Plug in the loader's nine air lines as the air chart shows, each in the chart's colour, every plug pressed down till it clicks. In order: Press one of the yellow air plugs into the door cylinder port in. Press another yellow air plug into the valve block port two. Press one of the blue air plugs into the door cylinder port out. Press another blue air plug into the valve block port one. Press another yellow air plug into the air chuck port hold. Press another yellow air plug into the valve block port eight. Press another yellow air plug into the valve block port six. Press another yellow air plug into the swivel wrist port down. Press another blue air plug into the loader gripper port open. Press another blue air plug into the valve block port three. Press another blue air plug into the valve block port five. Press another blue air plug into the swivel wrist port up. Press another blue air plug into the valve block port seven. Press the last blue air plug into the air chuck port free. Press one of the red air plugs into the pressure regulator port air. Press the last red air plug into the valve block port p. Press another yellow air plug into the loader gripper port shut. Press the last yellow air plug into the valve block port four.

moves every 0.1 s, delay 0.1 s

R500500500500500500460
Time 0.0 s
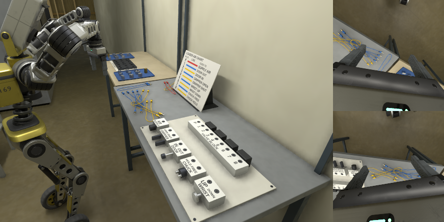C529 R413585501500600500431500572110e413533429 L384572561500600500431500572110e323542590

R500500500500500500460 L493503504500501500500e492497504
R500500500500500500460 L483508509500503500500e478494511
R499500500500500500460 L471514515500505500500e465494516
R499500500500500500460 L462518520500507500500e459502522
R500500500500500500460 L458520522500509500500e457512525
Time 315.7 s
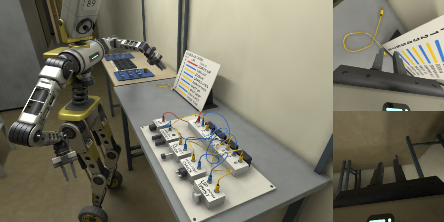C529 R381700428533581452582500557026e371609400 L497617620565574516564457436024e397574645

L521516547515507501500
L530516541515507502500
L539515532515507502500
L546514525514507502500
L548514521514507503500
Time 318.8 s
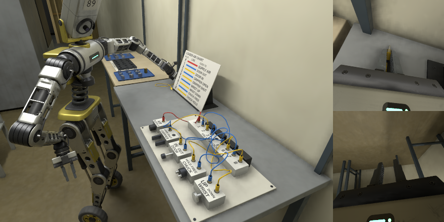C529 R381700428533581452582500557026e371609400 L533651649566567534546500411011e438573632

L495463497e481491512
L496475498
hold
hold
L501500500
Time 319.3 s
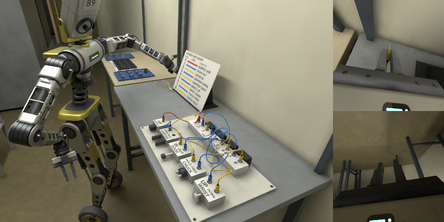C529 R381700428533581452582500557026e371609400 L531639648566567534546500411011e431569636

L500497500
L499487498499500502500
L497474496498500503500
L494462493497500505500
L492455491496500508500
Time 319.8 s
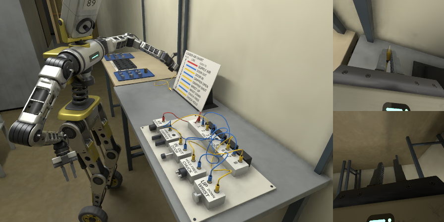C529 R381700428533581452582500557026e371609400 L531633647565569533546500411011e430567637

L490452487496500509500
L487453484496500508500
L485454482496500508500
L484455480495500509500
L483455479496500509500
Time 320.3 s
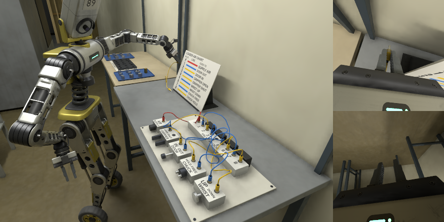C529 R381700428533581452582500557026e371609400 L525607640554579528546500411011e424562639

L483456478496500508500
L483456478496499508500e506483495
L483457478496499509500e508480493
L484461480496500508500
L487467483497500507500
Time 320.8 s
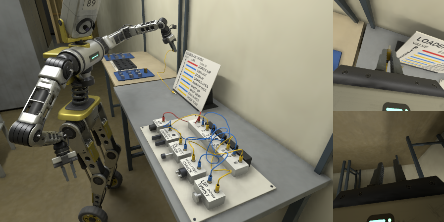C529 R381700428533581452582500557026e371609400 L515583628541589521546500411011e427554638

L490475488498500505500
L494483492
L497492495499500501500
L499497498
hold
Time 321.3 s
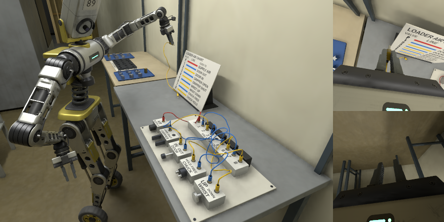C529 R381700428533581452582500557026e371609400 L510571622534592518545500411011e429549635

hold
hold
hold
hold
hold
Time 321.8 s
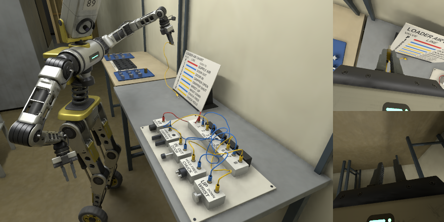C529 R381700428533581452582500557026e371609400 L510571622534592517545500411011e429549635

B500500497
B500500489
B500500477
B500500466
R499500500 L501500499 B500500456
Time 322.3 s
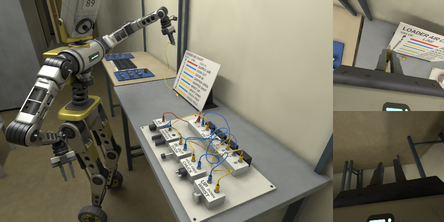C529 R376700428531581451585500553026e364609400 L515571615535592516541500409011e437549632

B500500447
B500500438
L500500499 B500500432
B500500428
B500500425
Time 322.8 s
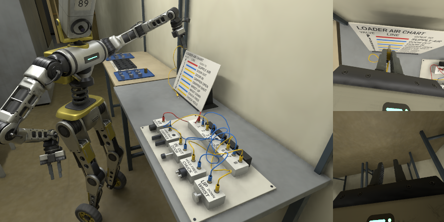C529 R359700430520581446594500535026e343609405 L532571586537592509522500403011e457549619

B500500423
L500499499 B500500423
B500500426
B500500430
L500500501 B500500435
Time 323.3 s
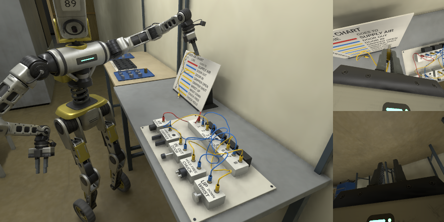C529 R335700439504581442600500506026e312609420 L546571538538592497493500400011e483549591

B500500442
B500500450
L500500501 B500500460
B500500471
B500500482
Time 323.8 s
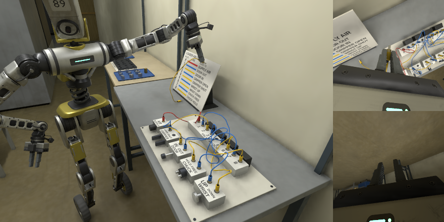C529 R319700450492581442599500485026e293609436 L546571503537592490473500404011e496549568

L500500501 B500500492
R501500499 L500500502
hold
R500500500
hold
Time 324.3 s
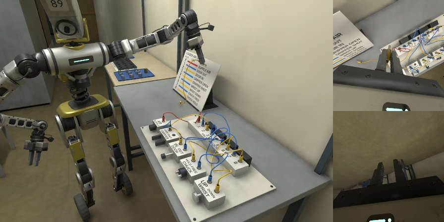C529 R317700452490581443598500482026e291609439 L546571498537592488469500405011e498549564

hold
hold
hold
hold
hold
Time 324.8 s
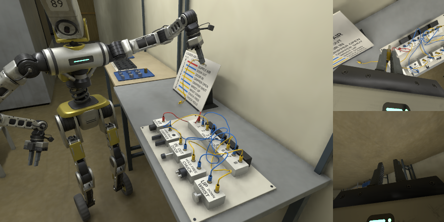C529 R317700452490581443598500482026e291609439 L546571498537592488469500405011e498549564

hold
hold
hold
hold
hold
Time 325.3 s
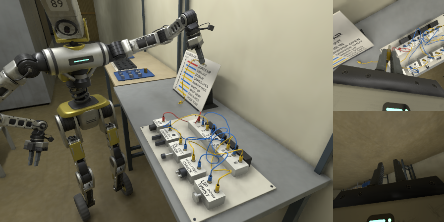C529 R317700452490581443598500482026e291609439 L546571498537592488469500405011e498549564

hold
L496501494497497502500
L491502487494494505500
L487508481492492508500
L485514477491490510500
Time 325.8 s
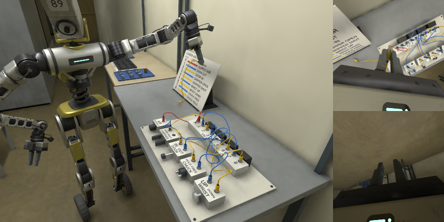C529 R317700452490581443598500482026e291609439 L543572494533593485475493403011e499549563

L484516475491489510500
L484517475491488511500
L483517476491488511500
L484517476491489511500
L484517476491489512500
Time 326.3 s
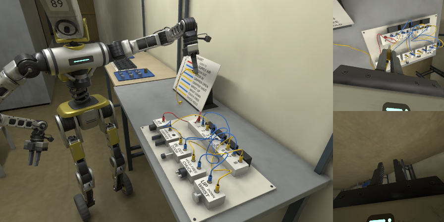C529 R317700452490581443598500482026e291609439 L535580482520595476498476403011e500551559

L484517476492488513500e502502493
L484518477493489513500e502502493
L484517477493489512500e502503493
L484518477494489513500
L484518476495489514500
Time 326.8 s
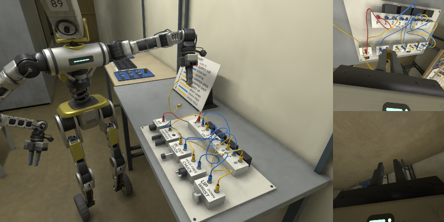C529 R317700452490581443598500482026e291609439 L525591468503593463528464411011e501553554

L485519476495489514500
L485519477495489514500
L485519478495489514500
L485520478496489514500
L486521479497490514500
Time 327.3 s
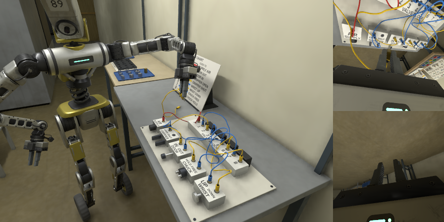C529 R317700452490581443598500482026e291609439 L518600456488589455553467422011e503557549

L486523480497490515500
L488525483498490515500e502511488
L490528485498491515500e501511490
L493530488498491516500
L495531492499491516500
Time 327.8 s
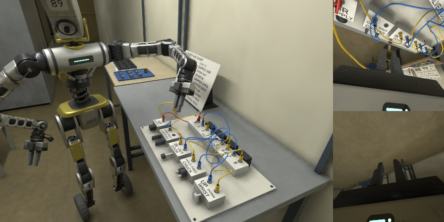C529 R317700452490581443598500482026e291609439 L511614446473581448574483435011e504563543

L497529496499492513500
L498527498500494510500
L499523499500497506500
L500519500
L501511500
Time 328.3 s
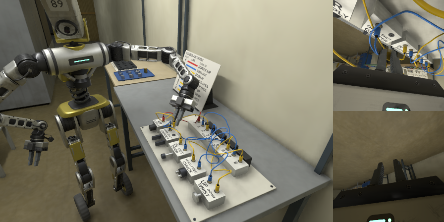C529 R317700452490581443598500482026e291609439 L509629443463573443583500445011e504573540

L500503500500500500500
hold
hold
L500507500
L499515499
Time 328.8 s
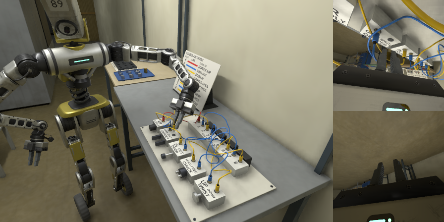C529 R317700452490581443598500482026e291609439 L509632443463573443584500445011e504574539

L499516498e499504496
L499512499
L499506500
hold
hold
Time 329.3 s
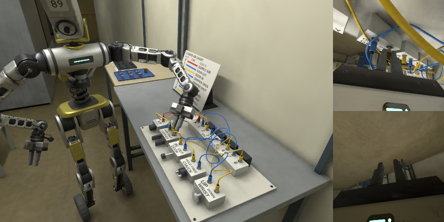C529 R317700452490581443598500482026e291609439 L509638443463573443584500445011e503576538

hold
L499507500
L499511500
L499513500
L499515500
hold
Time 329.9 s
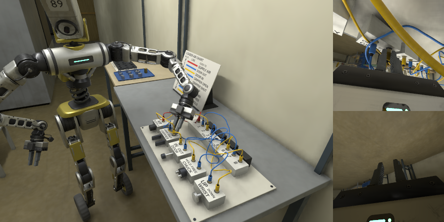C529 R317700452490581443598500482026e291609439 L509640443462572442584500445011e503578538

L499511500
hold
hold
L499506500
L499501500502500500515
L499500500
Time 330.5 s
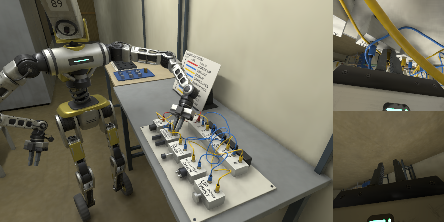C529 R317700452490581443598500482026e291609439 L509640443462572442584500445012e503578538

hold
hold
L500498501
L504490507
L508479513501500499500
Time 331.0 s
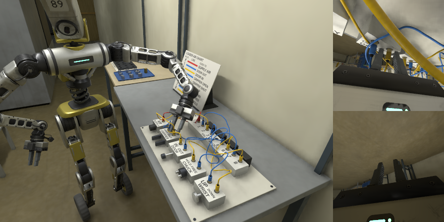C529 R317700452490581443598500482026e291609439 L509638444462573443584501445026e503577539

L509469517504500496500e502477515
L507462518508500493500
L505461517511500490500
L503464516513501489503
L502467519514501488500
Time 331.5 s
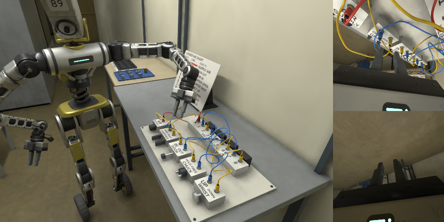C529 R317700452490581443598500482026e291609439 L513621452472584453583497445028e504566545

L502470523514500488495
L502477530514500489500
L502485535514501489500e496483513
L503491538515501489500
L503496539515501490500
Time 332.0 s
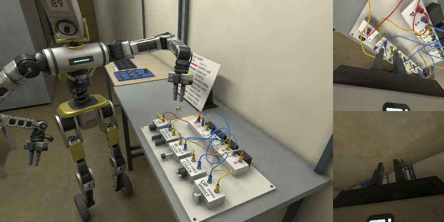C529 R317700452490581443598500482026e291609439 L514608468492597477582493443024e502555550

L503501540514501490500
L503503540514501489500
L502505540515501489500
L503507539515501490500
L503508539515501490500
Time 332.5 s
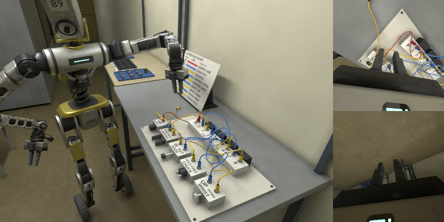C529 R317700452490581443598500482026e291609439 L516608490513599504580492440024e501553559

L503509539515501490500
L503511538515501490500
L502514537515500490500
L502518535515500490500e498503506
L502521533515501490500e499503504
